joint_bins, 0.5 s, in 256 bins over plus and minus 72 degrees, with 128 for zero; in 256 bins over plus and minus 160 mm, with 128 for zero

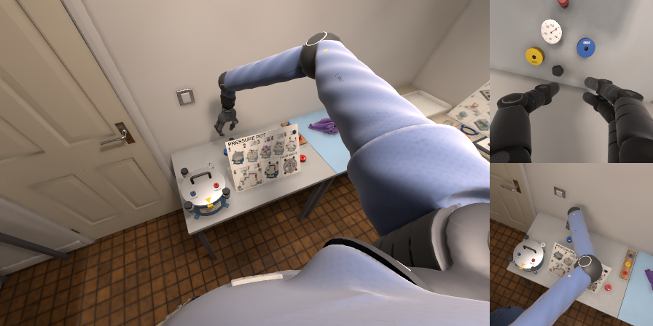R joints 92 23 -122 66 -50 6 33, 1010 -209 152, 22 5 -97, -26 97 -1, 44, tips 0 -33 176, 15 33 178, -15 33 178. Torso joints 877. Base. Head -19 50. Camera 132 -31 907, 60 -20 -77, -33 -95 0

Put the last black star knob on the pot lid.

118 119 123 97 128 147 110 73 128 128 128 128 128 128 128 128 128 128 128 128 128 128 128
